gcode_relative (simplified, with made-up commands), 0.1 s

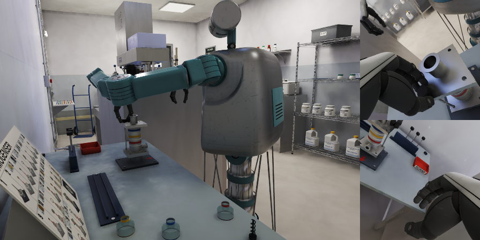R 422 -129 257, 0 0 -100, 71 71 0, 38, tips 14 20 124, 24 73 125, 7 73 125. L 470 268 207, 0 1 -100, 22 97 1, 21, tips 18 -29 124, 24 -65 125, 5 -65 125. Base. Camera -372 1019 393, 56 -81 -18, -82 -57 -3

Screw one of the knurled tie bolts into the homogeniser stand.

T2 G91 G1 X0.0 Y0.2 Z-0.4 A-0.1 B0.1 C12.7 S20.4
